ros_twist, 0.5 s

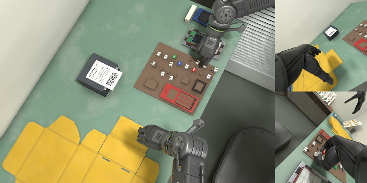R 473 -189 851, 0 4 -100, 0 100 4, 4, tips 15 26 90, 15 49 92, 6 36 58, -8 35 51, -18 33 47. L 484 176 1011, 0 0 -100, -100 0 0, 81, tips 13 10 103, 18 -89 104, 3 -90 105, -11 -90 102, -24 -88 86. Camera 378 309 2010, 22 -22 -95, -88 -47 -9

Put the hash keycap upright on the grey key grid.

right_twist: {linear: {x: -0.008, y: -0.135, z: -0.028}, angular: {x: 0.09, y: -0.01, z: -0.12}}
right_gripper: {position: 0.000}
right_thumb: {thumb_x: 0.000, thumb_y: 0.000, thumb_z: 0.000}
right_index: {index_x: 0.000, index_y: 0.000, index_z: 0.000}
right_middle: {middle_x: 0.000, middle_y: 0.000, middle_z: 0.000}
right_ring: {ring_x: 0.000, ring_y: 0.000, ring_z: 0.000}
right_little: {little_x: 0.000, little_y: 0.000, little_z: 0.000}
left_twist: {linear: {x: 0.000, y: -0.001, z: 0.000}, angular: {x: 0.00, y: 0.00, z: 0.00}}
left_gripper: {position: 0.081}
left_thumb: {thumb_x: 0.000, thumb_y: 0.000, thumb_z: 0.000}
left_index: {index_x: 0.000, index_y: 0.000, index_z: 0.000}
left_middle: {middle_x: 0.000, middle_y: 0.000, middle_z: 0.000}
left_ring: {ring_x: 0.000, ring_y: 0.000, ring_z: 0.000}
left_little: {little_x: 0.000, little_y: 0.000, little_z: 0.000}
